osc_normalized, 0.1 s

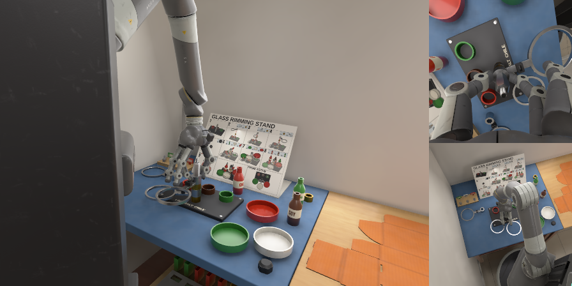R 372 -312 117, -20 -3 -98, -34 94 4, 24, tips 0 -24 175, 30 95 177, 0 23 178, -30 95 176. Base. Camera -484 -128 499, 92 -26 -29, -26 -96 5

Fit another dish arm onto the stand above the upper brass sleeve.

[0.002, -0.006, 0.007, 0.000, 0.000, 0.000, 0.88, 0.000, -0.081, 0.031, 0.000, 0.000, 0.000, 0.000, 0.138, 0.056, 0.000, 0.000, 0.000, 0.000, 0.000, 0.000]
